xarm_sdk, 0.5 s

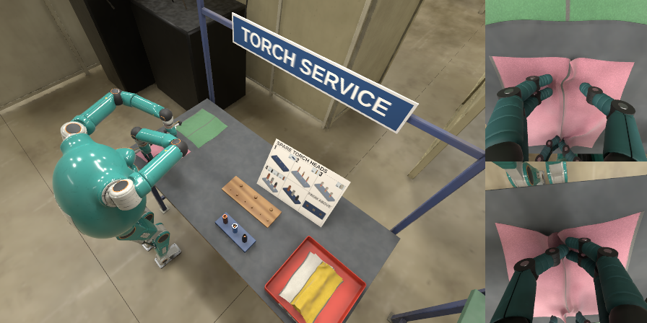R 275 120 866, 0 1 -100, 3 100 1, 0, tips 0 -5 142, 12 7 144, -12 6 144. L 454 106 882, -1 -1 -100, -3 -100 1, 41, tips 0 30 145, 12 -28 147, -12 -29 147. Base. Camera -3 -947 2166, 41 41 -82, 70 -71 0
right.set_servo_cartesian([275.3, 119.8, 865.5, 179.5, 0.0, 178.1])
right.set_gripper_position(0)
right.move_thumb(0.0, -4.8, 141.9)
right.move_index(11.5, 6.8, 144.4)
right.move_middle(-11.5, 6.2, 144.4)
left.set_servo_cartesian([453.8, 105.7, 882.4, 179.6, 0.6, -1.8])
left.set_gripper_position(277)
left.move_thumb(0.0, 29.6, 145.3)
left.move_index(11.5, -28.5, 146.6)
left.move_middle(-11.5, -28.6, 146.5)
base.move(0.0, 0.0, 0.0)

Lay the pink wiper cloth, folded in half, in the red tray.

right.set_servo_cartesian([275.3, 119.6, 865.0, 179.5, 0.0, 178.1])
right.set_gripper_position(2)
right.move_thumb(0.0, 11.2, 132.7)
right.move_index(11.5, -6.7, 138.0)
right.move_middle(-11.5, -7.6, 138.2)
left.set_servo_cartesian([453.1, 106.5, 866.8, 179.6, 0.6, -2.6])
left.set_gripper_position(193)
left.move_thumb(0.0, 25.9, 145.0)
left.move_index(11.5, -25.7, 146.6)
left.move_middle(-11.5, -25.8, 146.6)
base.move(0.0, 0.1, 0.0)
